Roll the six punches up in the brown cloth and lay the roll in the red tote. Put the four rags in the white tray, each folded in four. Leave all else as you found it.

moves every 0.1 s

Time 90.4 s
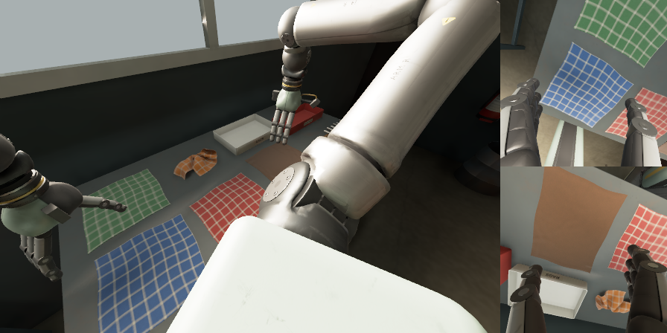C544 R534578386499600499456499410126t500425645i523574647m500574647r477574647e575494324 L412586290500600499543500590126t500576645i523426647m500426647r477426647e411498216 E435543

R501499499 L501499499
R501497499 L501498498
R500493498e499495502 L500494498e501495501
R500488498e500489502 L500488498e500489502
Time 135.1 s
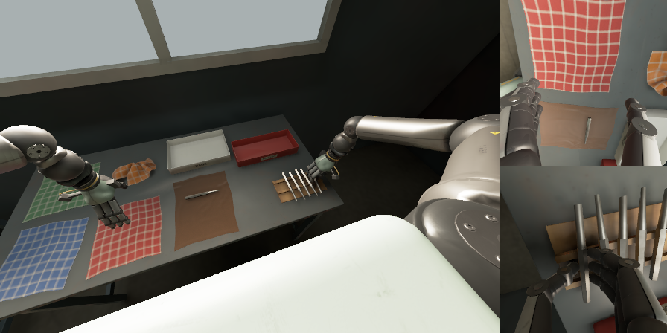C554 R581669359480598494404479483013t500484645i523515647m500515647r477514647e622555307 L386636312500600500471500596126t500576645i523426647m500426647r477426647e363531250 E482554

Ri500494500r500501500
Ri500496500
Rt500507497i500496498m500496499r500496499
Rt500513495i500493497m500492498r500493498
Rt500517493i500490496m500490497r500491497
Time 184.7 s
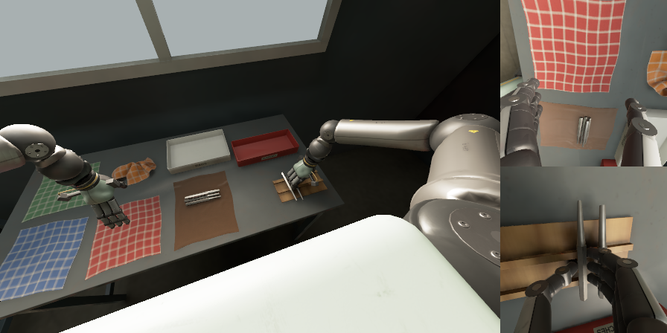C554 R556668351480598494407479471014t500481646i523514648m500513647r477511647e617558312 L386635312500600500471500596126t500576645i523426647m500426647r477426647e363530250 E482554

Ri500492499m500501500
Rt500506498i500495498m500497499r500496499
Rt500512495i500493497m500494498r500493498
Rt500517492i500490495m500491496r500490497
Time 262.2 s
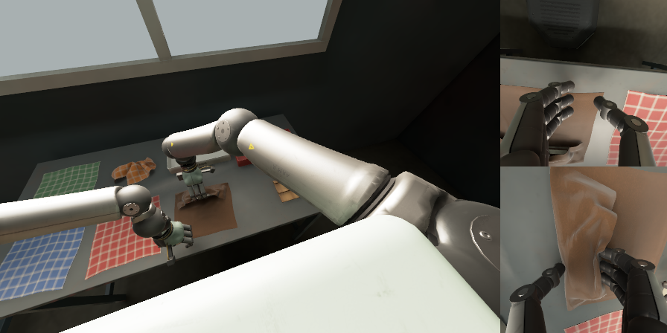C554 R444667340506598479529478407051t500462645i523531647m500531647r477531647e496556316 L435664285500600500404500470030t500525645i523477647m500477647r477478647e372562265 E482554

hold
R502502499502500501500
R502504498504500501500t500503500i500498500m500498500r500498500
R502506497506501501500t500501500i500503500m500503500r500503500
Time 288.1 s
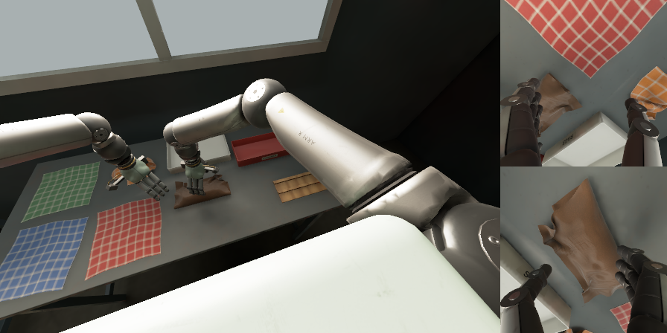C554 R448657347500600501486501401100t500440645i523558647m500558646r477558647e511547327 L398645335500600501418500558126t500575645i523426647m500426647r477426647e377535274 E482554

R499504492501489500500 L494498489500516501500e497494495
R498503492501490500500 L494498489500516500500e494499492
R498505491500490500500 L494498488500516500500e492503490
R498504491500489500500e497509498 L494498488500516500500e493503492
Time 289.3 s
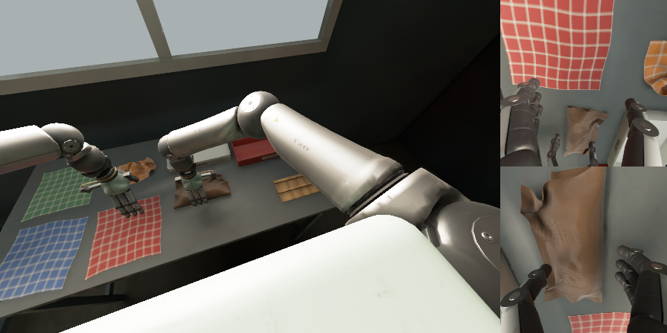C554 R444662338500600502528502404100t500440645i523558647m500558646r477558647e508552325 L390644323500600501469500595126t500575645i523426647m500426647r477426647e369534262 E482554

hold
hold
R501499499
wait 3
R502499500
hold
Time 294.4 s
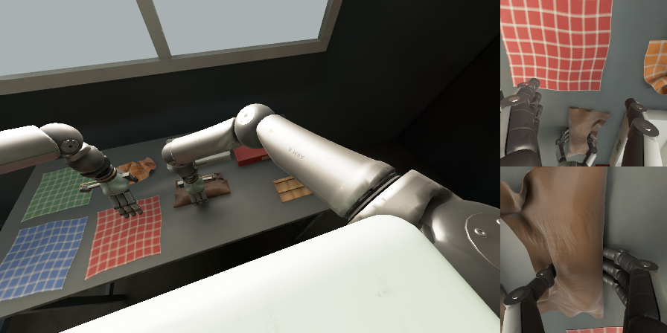C554 R444670338500600502528502404065t500452645i523536647m500535646r477535646e506558323 L389643323500600501471499596126t500575645i523426647m500426647r477426647e369534261 E482554

hold
hold
R501499500
hold
hold
hold
hold
Rm500484497
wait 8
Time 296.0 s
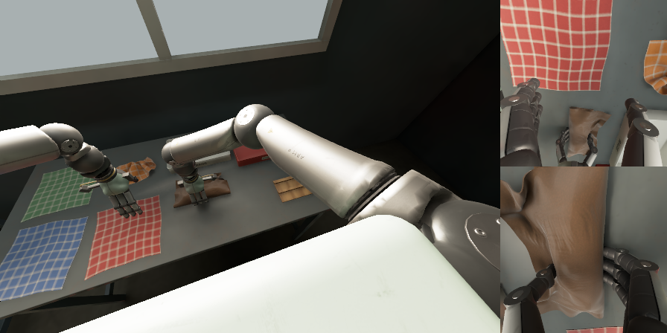C554 R444670339500600502528502404065t500452644i523536647m500535647r477536647e506558323 L389643323500600501471499596126t500575645i523426647m500426647r477426647e369534261 E482554

Ri500484497
hold
hold
hold
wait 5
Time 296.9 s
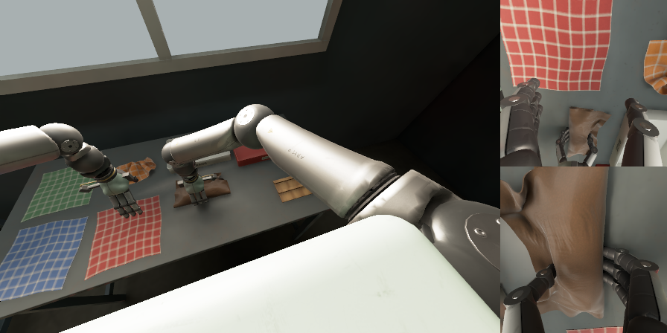C554 R444670339500600502528502404065t500452644i523536647m500535647r477536647e506558323 L389643323500600501471499596126t500575645i523426647m500426647r477426647e369534261 E482554

hold
hold
hold
hold
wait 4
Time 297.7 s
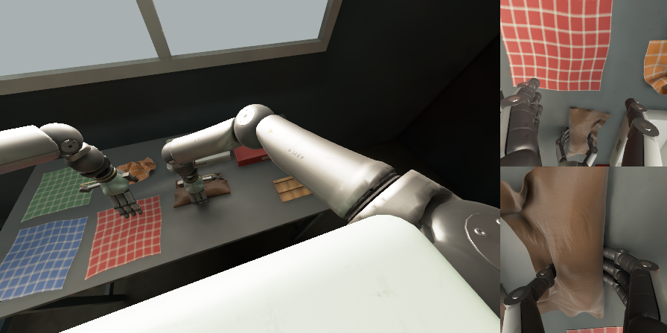C554 R444670339500600502528502404065t500452644i523536647m500535647r477536647e506558323 L389643323500600501471499596126t500575645i523426647m500426647r477426647e369534261 E482554

hold
hold
hold
hold
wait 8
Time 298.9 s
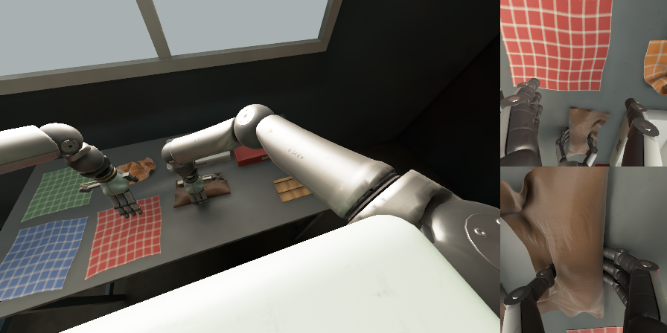C554 R444670339500600502528502404065t500452644i523536647m500535647r477536647e506558323 L389643323500600501471499596126t500575645i523426647m500426647r477426647e369534261 E482554

hold
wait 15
R502497499
R502495499
R502494500
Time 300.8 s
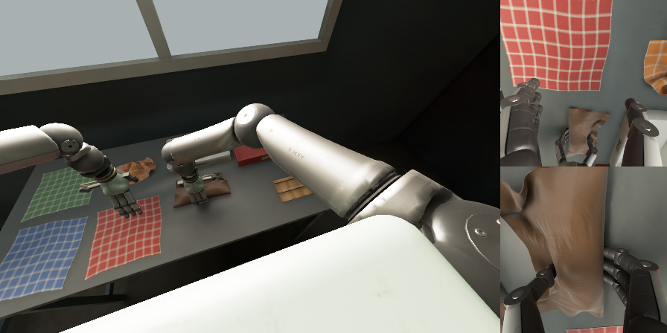C554 R444670338500600502528502404065t500452644i523536647m500535647r477536647e506558323 L389643323500600501471499596126t500575645i523426647m500426647r477426647e369534261 E482554

R502492500
R502493499
R502496498t500528494i500485497m500484497r500484497
R501497498499500500500t500522494i500486498m500484497r500485498
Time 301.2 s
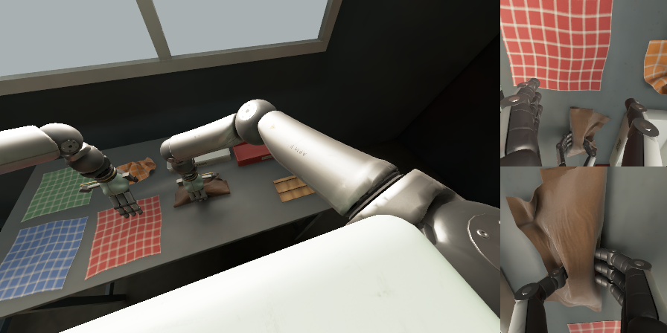C554 R444667339500600502528502404026t500479641i523522644m500522644r477522644e507556324 L389643323500600501471499596126t500575645i523426647m500426647r477426647e368534262 E482554

R501495500t500515496i500487498m500486498r500486498
R501494499t500512496i500488498m500487498r500487498
R502494498t500510497i500490498m500489498r500489498
R502495499t500508498i500491499m500491499r500491499
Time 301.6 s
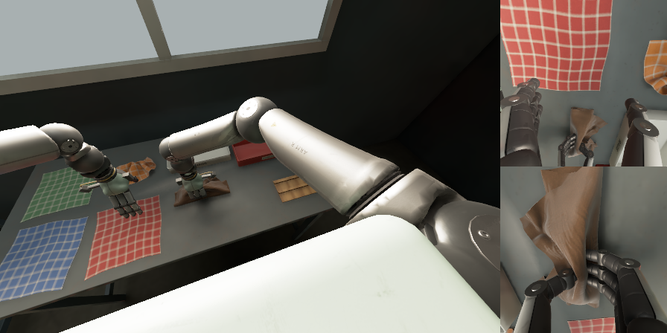C554 R444665338500600501528501404000t500492637i523509642m500510643r477509642e507555324 L389643323500600501471499596126t500575645i523426647m500426647r477426647e369534261 E482554

Rt500504500i500495500r500495500
Rt500499503i500499502m500494500r500499502
Rt500496503i500501502r500501502
Rt500495504i500502503m500496500r500502503
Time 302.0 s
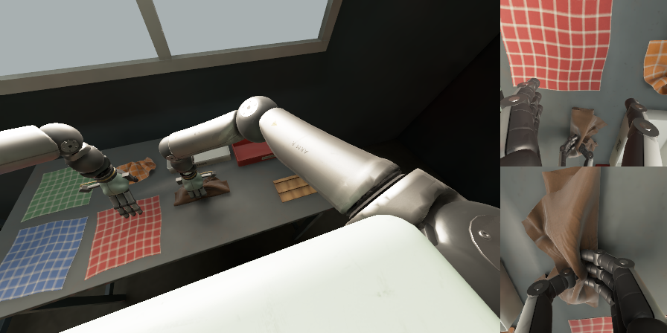C554 R444665339500600501528501404000t500492639i523504643m500509646r477504643e507554324 L389643323500600501471499596126t500575645i523426647m500426647r477426647e369534261 E482554

Rt500494503i500502502
Rt500495503m500498500r500502502
Rt500496502i500501501
Rt500497502
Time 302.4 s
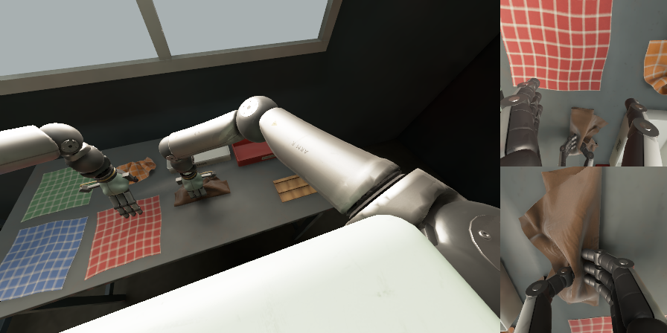C554 R444665339500600501528501404002t500487643i523506645m500507645r477506646e507554324 L389643323500600501471499596126t500575645i523426647m500426647r477426647e369534261 E482554

Rm500500501
Rt500498501
Rt500498501
Ri500501501r500501501
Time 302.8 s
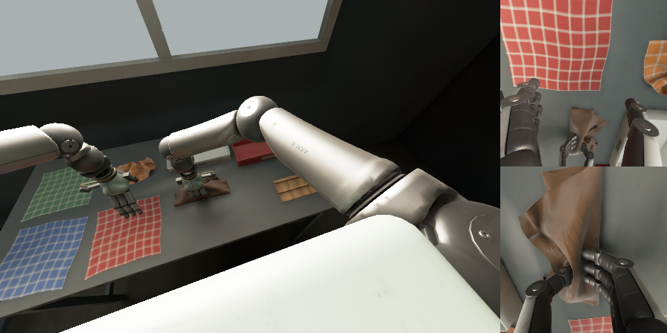C554 R444665339500600501528501404004t500484644i523507646m500507646r477506646e507554324 L389643323500600501471499596126t500575645i523426647m500426647r477426647e369534261 E482554

R501500501t500492501i500509502m500509501r500509502
R500500502t500480501i500522502m500522501r500522502
R500500503t500473501i500527501m500527501r500528501
R500499503t500477500i500528499m500529499r500529499
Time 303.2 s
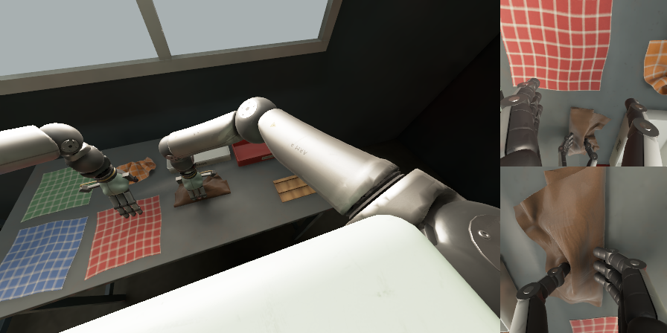C554 R444665340500600501528501404043t500466646i523528648m500527648r477527648e507555324 L389643323500600501471499596126t500575645i523426647m500426647r477426647e369534261 E482554

R500499502
R501499502i500511499
R501499503
R501499503r500502500
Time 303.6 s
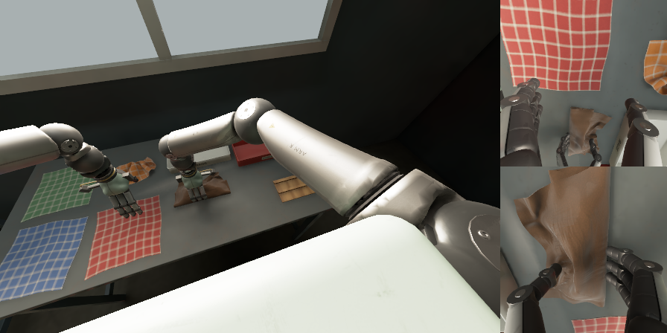C554 R443665341500600501528501404068t500456645i523542647m500542646r477542647e506555323 L389643323500600501471499596126t500575645i523426647m500426647r477426647e369534261 E482554

R500499503e497509497
R500499503499500500500
R501499503
R501499503498500499500
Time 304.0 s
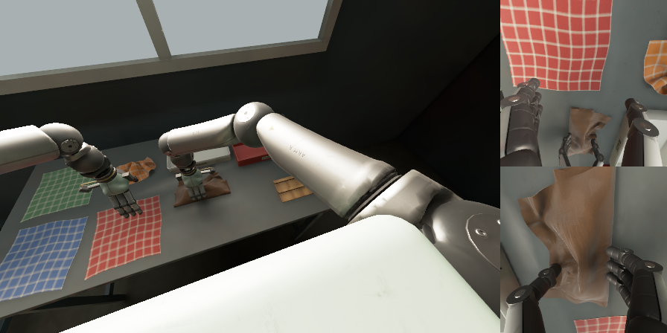C554 R443665343500600500528500404069t500456645i523542647m500543646r477543647e506557322 L389643323500600501471499596126t500575645i523426647m500426647r477426647e369534261 E482554

R500499503
R500499502498500500500
R500499502498500500500
R501499503499500499500
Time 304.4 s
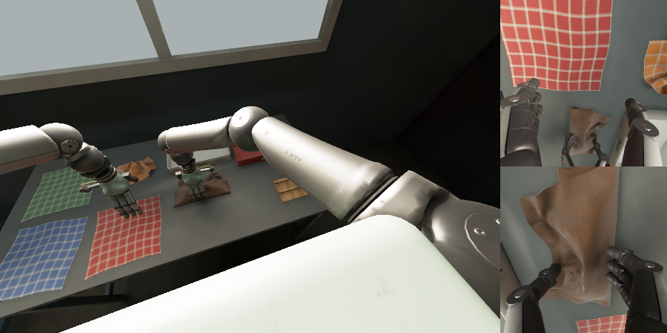C554 R442665344501600497528496404069t500456645i523542647m500543646r477543647e503558320 L389643323500600501471499596126t500575645i523426647m500426647r477426647e369534261 E482554

R501499503499500499500
R501499502498500500500
R501500502498500500500
R501500502498500499500
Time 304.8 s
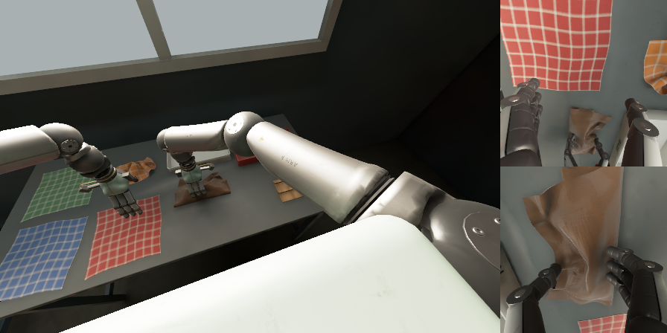C554 R442665346502600494528494404069t500456645i523542647m500543646r477543647e500560318 L389643323500600501471499596126t500575645i523426647m500426647r477426647e369534261 E482554

R501499501
hold
hold
hold
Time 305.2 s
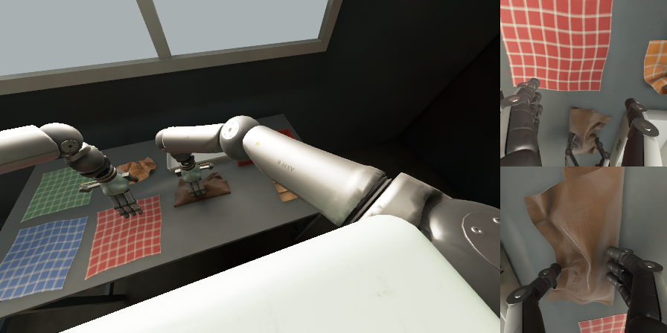C554 R442665346503600493528493404069t500456645i523542647m500543646r477543647e498561316 L389643323500600501471499596126t500575645i523426647m500426647r477426647e369534261 E482554

hold
hold
R503498498
hold
hold
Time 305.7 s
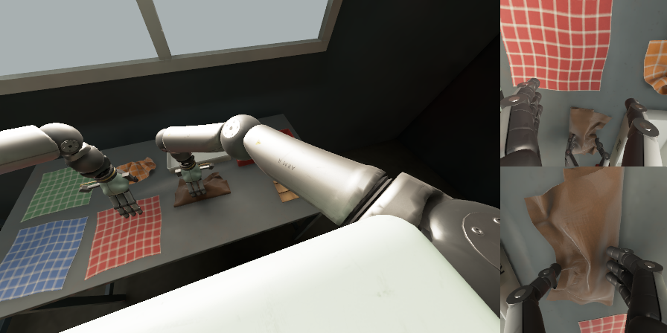C554 R442665346503600493528493404069t500456645i523542647m500543646r477543647e499560316 L389643323500600501471499596126t500575645i523426647m500426647r477426647e369534261 E482554

hold
R504491499502500501500t500502500i500499500m500498500r500498500
R507483500504499502500t500505500i500495500m500495500r500495500
R514482503505499502500t500509500i500492500m500491500r500491500
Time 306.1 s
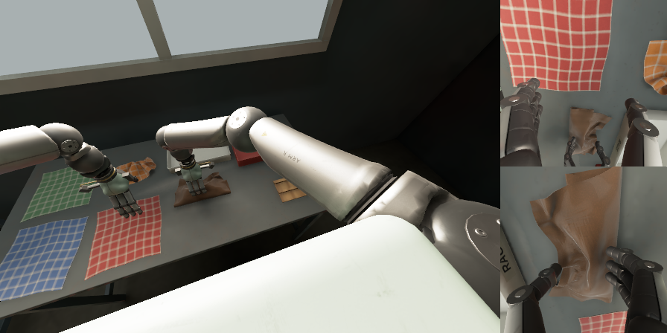C554 R442663347502600496528495404068t500456645i523542647m500542646r477542647e504556321 L389643323500600501471499596126t500575645i523426647m500426647r477426647e369534261 E482554

R519486503504499502500t500511500i500489500m500489500r500489500
R523491504t500506499i500497499m500497500r500497499
R525496505t500517496i500491498m500491499r500491498
R526499506t500501500i500498500m500498500r500498500
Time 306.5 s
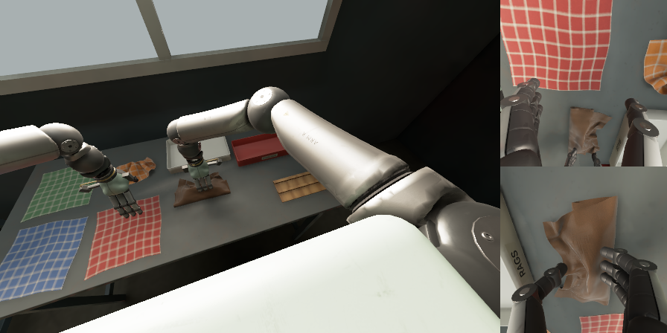C554 R451658349500600500530500404048t500467644i523533646m500533646r477533646e515552329 L389643323500600501471499596126t500575645i523426647m500426647r477426647e368534261 E482554

R526499505t500502500
R526499505t500510499i500494500m500494500r500494500
R526499505t500499501i500499500m500499500r500499500
R526499505
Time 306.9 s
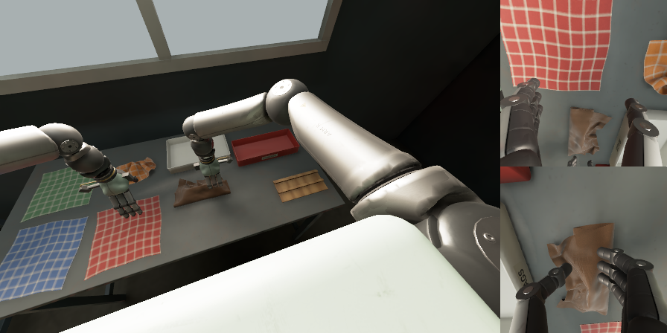C554 R462658351500600500530500404036t500474644i523528646m500528646r477528646e525550334 L389643323500600501471499596126t500575645i523426647m500426647r477426647e368534261 E482554

R525499505t500494501
R522499505
R517499504
R510499501
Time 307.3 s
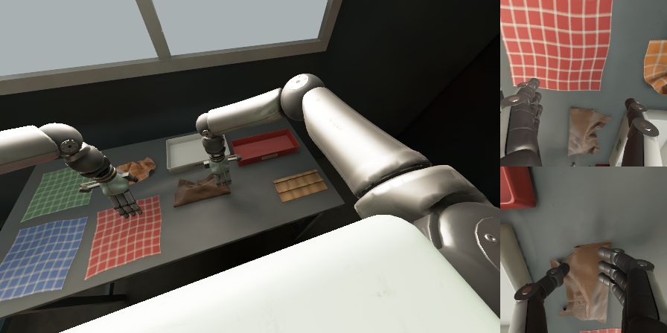C554 R470658353500600500530500404042t500469645i523530646m500529646r477529646e533549336 L389643323500600501471499596126t500575645i523426647m500426647r477426647e368534261 E482554

hold
R501500499
hold
B501500500
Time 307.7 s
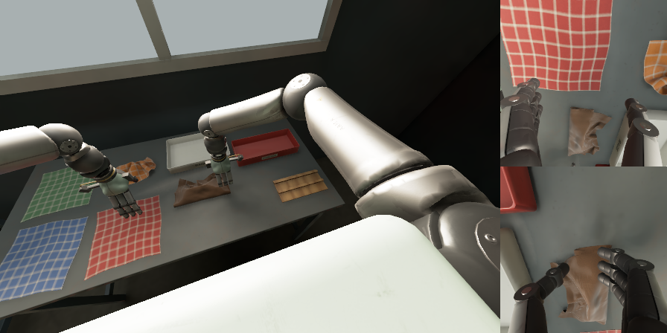C554 R472658353500600500530500404043t500469645i523530646m500530646r477529646e534549337 L389643323500600501471499596126t500575645i523426647m500426647r477426647e368534261 E482554

B507500500
B518500500
R501500501 B529499500
B533499499
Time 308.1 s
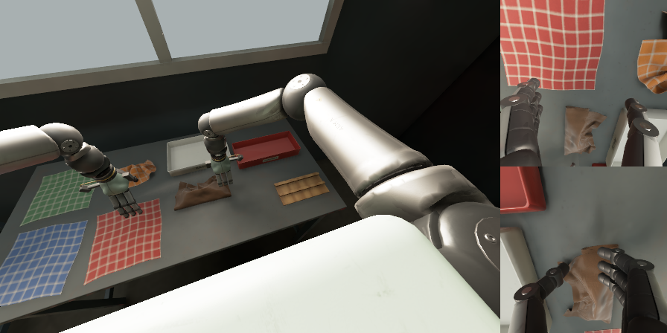C554 R471657355500600500530500405043t500469645i523530646m500530646r477529646e533549339 L388643324500600501470499596126t500575645i523426647m500426647r477426647e368534264 E482554

B530499499
B521500500
hold
hold
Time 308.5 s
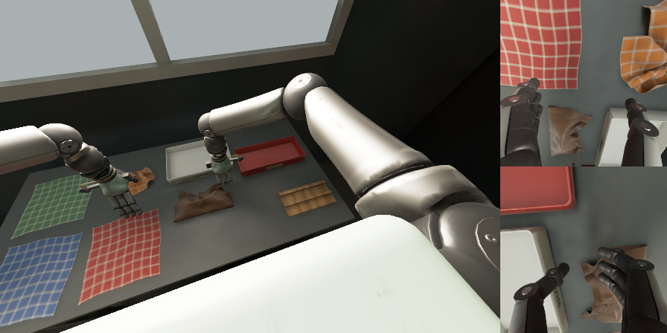C555 R472658352500600499530499404043t500469645i523530646m500530646r477529646e535548334 L389644321500600500471500596126t500575645i523426647m500426647r477426647e369533258 E482554

hold
hold
hold
hold
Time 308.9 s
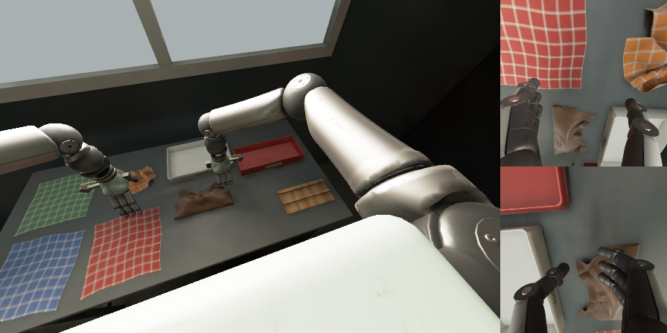C554 R472658354500600500530500404043t500469645i523530646m500530646r477529646e534549337 L389643323500600501471499596126t500575645i523426647m500426647r477426647e368534262 E482554

hold
hold
hold
hold
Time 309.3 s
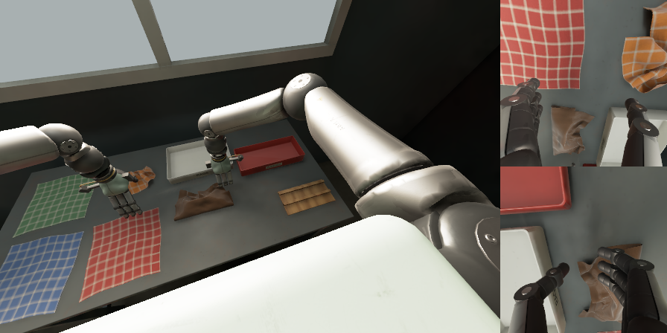C554 R472658353500600500530500404043t500469645i523530646m500530646r477529646e534549337 L389643323500600501471499596126t500575645i523426647m500426647r477426647e368534261 E482554

Rt500502500i500498500m500498500r500498500 L506501501t500497500i500502500m500502500r500502500
R500500500499500500500t500506500i500495500m500495500r500495500 L510504504499500500500t500493500i500506500m500506500r500506500
R499500499t500509500i500491500m500491500r500492500 L512504504t500490500i500509500m500509500r500509500
R500499498499500500500t500511500i500489500m500489500r500489500 L512503503499500500500t500489500i500510500m500510500r500510500
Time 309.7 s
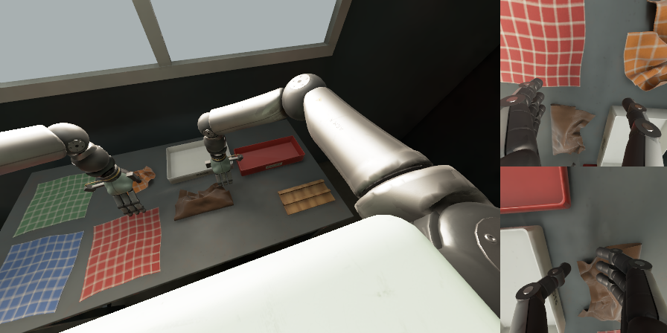C554 R471658353500600499530499405035t500473645i523526646m500526646r477525646e534549336 L392645324500600500470500596120t500569645i523432647m500432647r477432647e370535263 E482554

R500499497t500503499i500499500m500499500r500499500 L513503502499500499500t500490500i500510500m500510500r500510500
R500499498499500500500t500512497i500494499m500495499r500494499 L512503503499500499500t500492500i500511500m500510500r500510500
Rt500501500i500498500m500499500r500499500 L512504503499500500500t500494499i500511499m500510499r500510499
R500499499499500499500t500503501i500496501m500496501r500496501 L512504503499500500500t500495499i500511499m500510499r500510499
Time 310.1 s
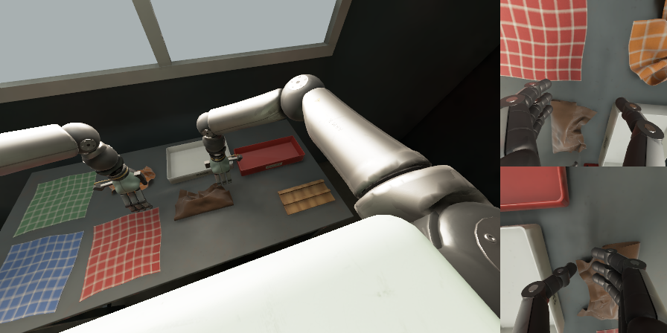C554 R471658353500600498530498405020t500482643i523519646m500520646r477519646e533549336 L396646325501600498471502596097t500559645i523445647m500445647r477444647e372536268 E482554

Rt500503500i500498500m500498500r500499500 L512504503499500500500t500494500i500511500m500510500r500510500
R500499498499500500500t500514495i500493498m500493498r500493498 L512503503499500500500t500493500i500511500m500511500r500511500
R500499498499500500500t500500501i500499500m500499500r500499500 L512503503t500491500i500511500m500511500r500512500
R500499498499500500500t500506498i500495499m500495499r500496499 L512503503499500499500t500491500i500512500m500512500r500512500
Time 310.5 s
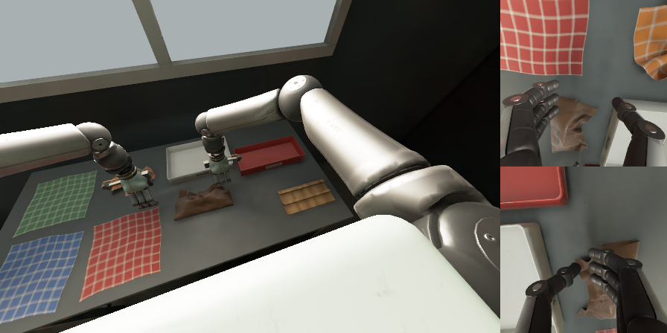C554 R470658352501600496530496405009t500488642i523515646m500515645r477515645e532550336 L401648327501600496470504595078t500553645i523458646m500457647r477457647e375537271 E482554

R500500498499500500500t500494503i500502501m500502501r500502501 L512504503t500490500i500512500m500512500r500512500
R500500499499500500500t500495502 L512504503499500500500t500490500i500512500m500512500r500512500
R500499499r500502501 L512503503499500500500t500490500i500512500m500512500r500512500
R500499498499500500500 L512503503t500490500i500512500m500512500r500512500
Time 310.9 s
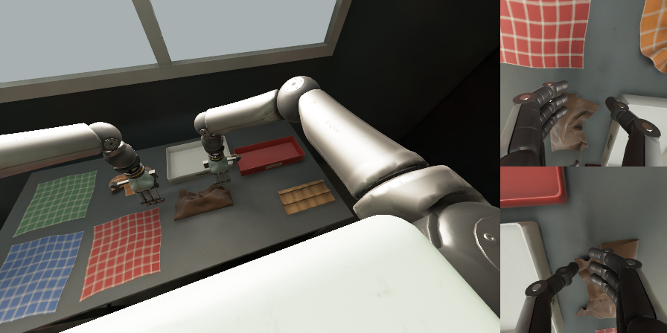C554 R470658352501600495530495405015t500484644i523516646m500516646r477516646e531550335 L405650328501600495470505595057t500544645i523470646m500469647r477469647e378539275 E482554

L512504503499500500500t500490500i500511500m500512500r500512500
R500499498499500499500t500499500 L512504503499500500500t500489500i500505500m500505500r500505500
L512503503499500500500t500488500i500505500m500505500r500505500
R500500498499500500500 L511503503499500500500t500488500m500503500r500503500
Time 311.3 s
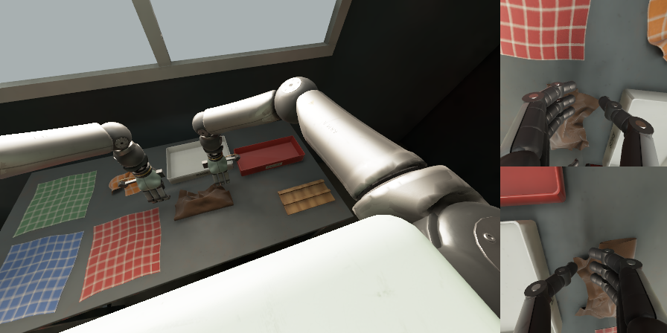C554 R469658352502600493530493405017t500482645i523516646m500517646r477517646e529550335 L411652330502600493470507595034t500531645i523481647m500480647r477480647e381541278 E482554

R499500498499500500500 L511504504499500499500t500488500
R499500498498500500500 L511504504499500499500t500494498i500504499m500505499r500504499
R499500498 L511504504498500500500t500499500i500501500m500501500r500501500
R498500497498500499500 L510504505498500500500t500498500
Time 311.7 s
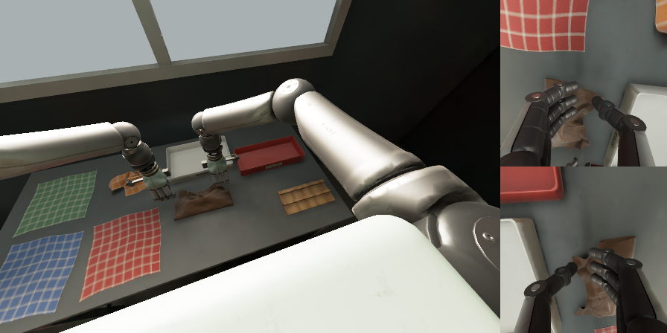C554 R468658351503600491530491405018t500481645i523516646m500517646r477517646e528551335 L415655332503600491470510595020t500522644i523484646m500484646r477484646e385543282 E482554

R498501497 L510505506498500499500t500496500i500501500m500501500r500502500
R498501497498500500500 L510505506t500486496i500506498m500507498r500507498
R498501497498500500500 L509505505498500500500t500499500i500499500m500499500r500499500
R498501497498500499500 L509504506498500500500t500500501
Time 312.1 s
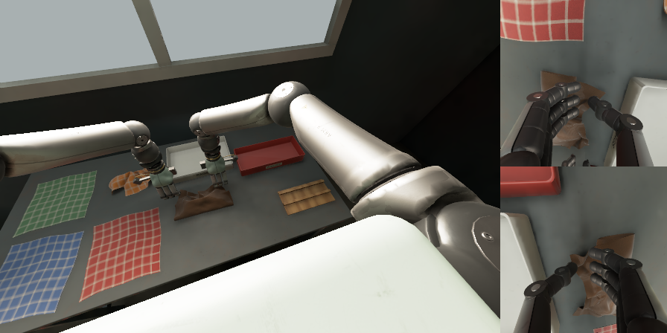C554 R467659350503599488529488405018t500481645i523516646m500517646r477517646e525552333 L419657335504599488471513595010t500515643i523487645m500487646r477487646e390545286 E482554

R498501497498500499500 L509504506498500499500t500504502m500496501r500496501e515505512
R497501497498500499500 L509505506498500499500e517504512
R497503497498500500500 L509507505
R498504497498500500500 L507508504499500500500
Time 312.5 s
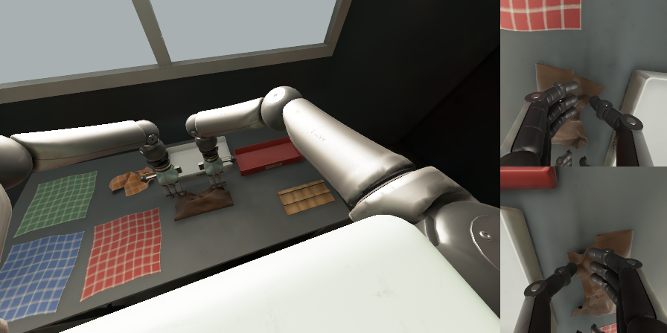C554 R465661349505599485529484406018t500481645i523516646m500517646r477517646e521554332 L422661337505599485471516594017t500518645i523484646m500483647r477483647e395548290 E482554

R500507498 L505510503499500500500
R500508498 L504511501
R501509499 L502512500500500500500
R501508499 L501510500
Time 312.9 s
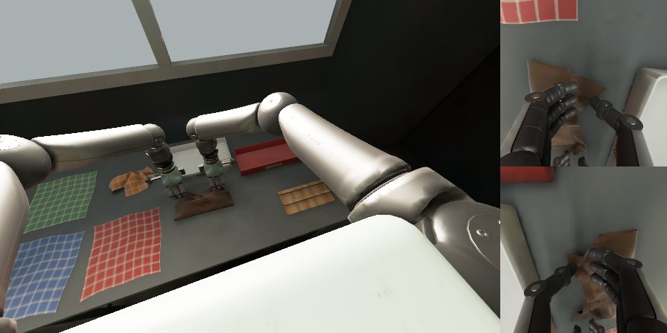C554 R464664349505599484529483406018t500481645i523516646m500517646r477517646e519557330 L424666338505599484471517594017t500518645i523483646m500483647r477483647e399551292 E482554

L501506499
L500501499
hold
hold
hold
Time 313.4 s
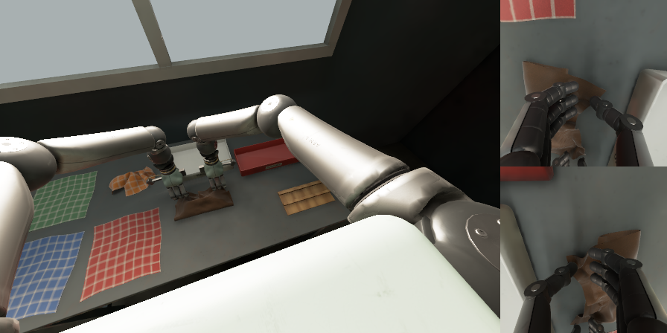C554 R464666349505599484529483406018t500481645i523516646m500517646r477517646e519558330 L423667338505599484471517594017t500518645i523483646m500483647r477483647e399553292 E482554

hold
R501500499
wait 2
R501499499
hold
R501499499
R501501499 L501501499
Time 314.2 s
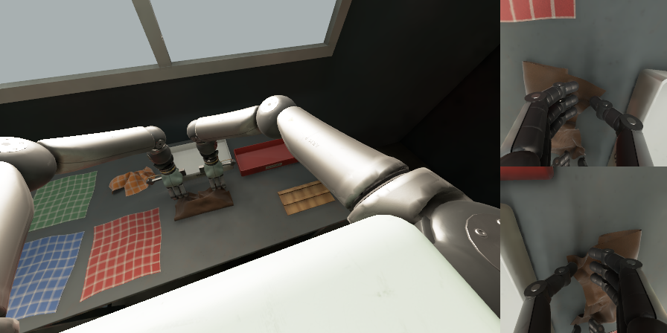C554 R464666349505599484529483406018t500481645i523516646m500517646r477517646e519558330 L423667338505599484471517594017t500518645i523483646m500483647r477483647e399553292 E482554

R501504498 L501504499
R501507497500500499500 L501506498
R500508498 L501506498
R500506498 L501505498
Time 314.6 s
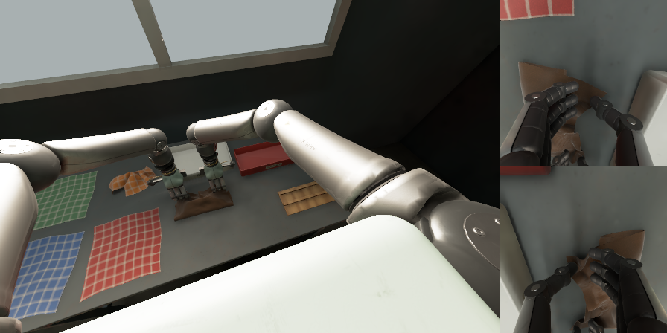C554 R464669349506598483529483406018t500481645i523516646m500517646r477517646e516560328 L423670338505599484471517594017t500518645i523483646m500483647r477483647e400554292 E482554

R501502498
hold
hold
hold
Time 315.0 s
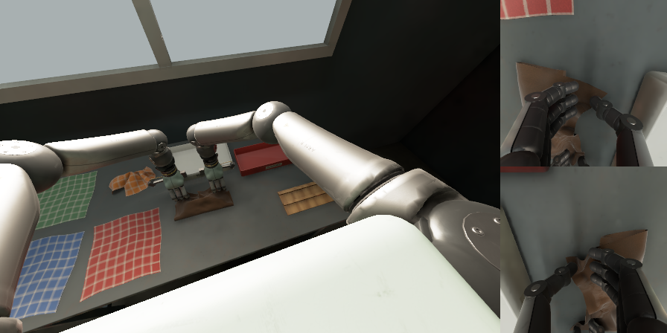C554 R464670348506598484529483406018t500481645i523516646m500517646r477517646e516560328 L423671338505599484471517594017t500518645i523483646m500483647r477483647e400555293 E482554

hold
R501500499 L501500499
R501501498 L501501499
R502501498 L501501498
R502501498 L501501498
